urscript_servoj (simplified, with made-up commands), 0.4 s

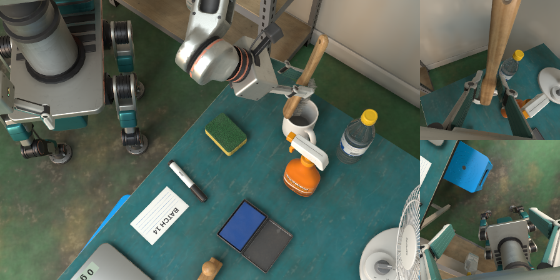R joints 125 2 -93 88 -102 108 -130, 491 63 231, 0 0 -100, 0 -100 0, 144. L joints -7 132 7 109 119 -110 -18, 483 666 266, -8 74 -67, 99 11 0, 29. Torso joints 188. Camera 964 464 1145, -40 0 -92, 11 99 -5
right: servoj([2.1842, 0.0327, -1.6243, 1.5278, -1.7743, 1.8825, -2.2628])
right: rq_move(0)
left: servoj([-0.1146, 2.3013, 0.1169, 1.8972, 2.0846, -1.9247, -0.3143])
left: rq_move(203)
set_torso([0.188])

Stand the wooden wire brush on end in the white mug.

right: servoj([2.1846, 0.0331, -1.6240, 1.5292, -1.7744, 1.8822, -2.2616])
left: servoj([-0.1709, 2.3228, 0.0660, 1.9754, 1.9503, -1.9383, -0.2596])
left: rq_move(255)
